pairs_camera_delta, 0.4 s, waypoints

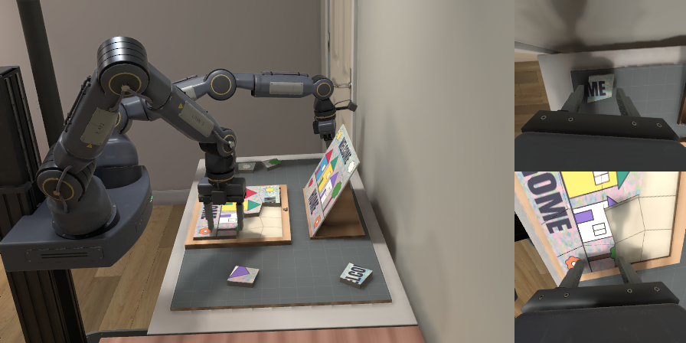R -79 133 1348, 6 92 39, 99 0 -16, 65. L 243 -59 1748, 20 91 37, -16 40 -90, 60. Base. Camera 697, -6 -92 -39

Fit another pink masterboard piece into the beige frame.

R: position x=+14 y=+4 z=-61 rotation rx=+0.2 ry=+0.7 rz=+0.6 grip=+3 | L: position x=+0 y=+1 z=+0 rotation rx=-0.1 ry=-0.2 rz=+0.1 | base forward=+0 left=+0 turn_left=+0.0
